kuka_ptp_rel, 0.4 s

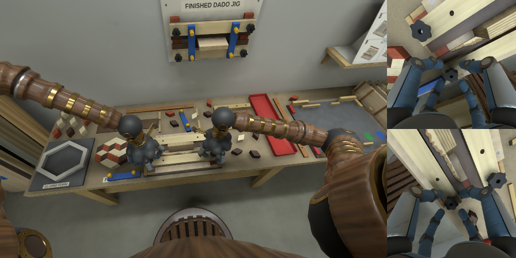R joints 60 59 -108 135 55 -99 153, 437 -154 53, 1 0 -100, 24 -97 0, 59, tips 0 -39 178, 39 0 179, 0 39 179, -39 0 178. L joints 37 103 -132 134 68 -51 -155, 441 166 52, 0 0 -100, 26 -97 0, 59, tips 0 39 179, 40 0 179, 0 -40 179, -39 0 178. Torso joints 443. Base. Camera 107 -9 785, 55 -7 -83, -13 -99 0

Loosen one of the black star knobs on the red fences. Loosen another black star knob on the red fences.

R: PTP_REL {A1 0.03, A2 -0.19, A3 -0.15, A4 -0.25, A5 -0.19, A6 0.08, A7 0.15}
R: GRIP(58.9)
L: PTP_REL {A1 0.14, A2 0.03, A3 -0.15, A4 -0.15, A5 0.17, A6 0.36, A7 -0.93}
L: GRIP(59.2)
